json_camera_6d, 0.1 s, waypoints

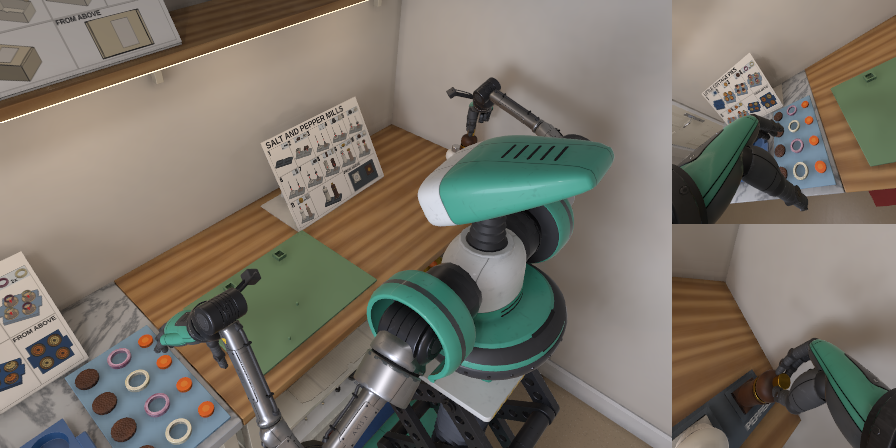R 458 -317 1669, 0 76 65, 22 -64 74, 16, tips 15 31 124, 23 61 124, 6 64 125, -10 41 57, -21 41 52. L -264 242 942, 0 76 65, 88 31 -36, 96, tips 15 12 123, 21 -106 124, 4 -106 125, -13 -107 122, -28 -104 102. Base. Camera 1037, 0 -76 -65
{"right": {"position": [0.458, -0.317, 1.669], "rotation": [-0.975, -0.145, 0.170, 0.223, -0.635, 0.740], "gripper": 0.016, "thumb": [0.015, 0.031, 0.124], "index": [0.023, 0.061, 0.124], "middle": [0.006, 0.064, 0.125], "ring": [-0.010, 0.041, 0.057], "little": [-0.021, 0.041, 0.052]}, "left": {"position": [-0.264, 0.242, 0.942], "rotation": [0.472, -0.577, 0.667, 0.882, 0.309, -0.356], "gripper": 0.096, "thumb": [0.015, 0.012, 0.123], "index": [0.021, -0.106, 0.124], "middle": [0.004, -0.106, 0.125], "ring": [-0.013, -0.107, 0.122], "little": [-0.028, -0.104, 0.102]}, "base": [0.000, 0.000, 0.000]}

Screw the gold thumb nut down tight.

{"right": {"position": [0.458, -0.318, 1.669], "rotation": [-0.529, -0.546, 0.650, 0.849, -0.344, 0.401], "gripper": 0.001, "thumb": [0.016, 0.042, 0.121], "index": [0.023, 0.057, 0.123], "middle": [0.006, 0.057, 0.122], "ring": [-0.010, 0.041, 0.057], "little": [-0.021, 0.041, 0.051]}, "left": {"position": [-0.264, 0.241, 0.942], "rotation": [0.475, -0.577, 0.664, 0.880, 0.306, -0.364], "gripper": 0.096, "thumb": [0.015, 0.012, 0.123], "index": [0.021, -0.106, 0.124], "middle": [0.004, -0.106, 0.125], "ring": [-0.013, -0.107, 0.122], "little": [-0.028, -0.104, 0.102]}, "base": [0.000, 0.000, 0.000]}
